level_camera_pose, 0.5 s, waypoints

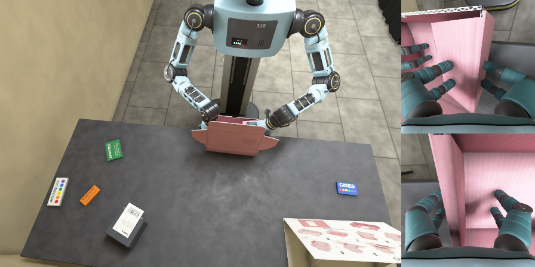R 22 1042 549, 1 100 0, 99 -1 -13, 87, tips 18 -50 131, 19 53 131, -19 53 131, -19 -50 131. L 233 1002 521, -40 91 5, 91 41 -12, 44, tips 19 30 114, 19 -30 114, -19 -30 114, -19 30 114. Base. Camera 1807, -2 88 47, 100 3 0
R506760387501600500599499487087t500500500i500500500m500500500r500500500 L558750380460591505591541488044t500500500i500500500m500500500r500500500 B500500500

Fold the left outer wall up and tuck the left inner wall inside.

R505762388497600501599503487071i500492501m500489501 L559753379468595505594532487034t500496499i500506498m500506498r500494498
